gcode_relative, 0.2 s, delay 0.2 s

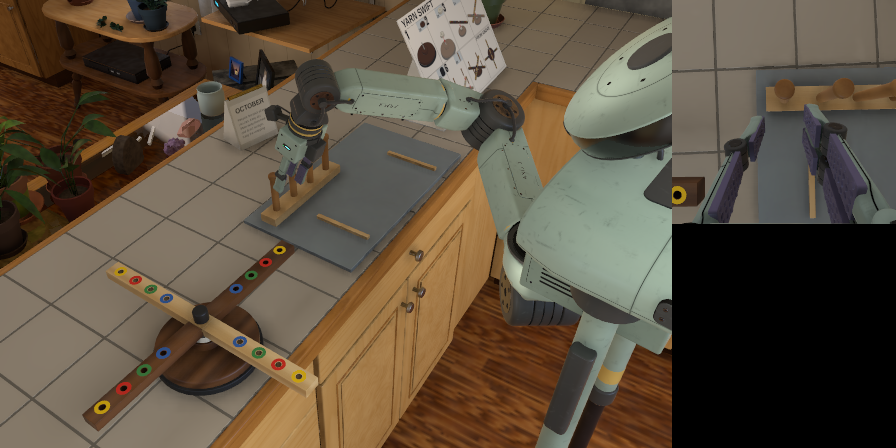R 755 47 130, 36 3 -93, 9 -100 0, 39. Base. Camera -13 738 869, 52 -56 -64, -75 -66 -3

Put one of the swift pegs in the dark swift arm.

G91 G1 X14.4 Y0.5 Z-14.1
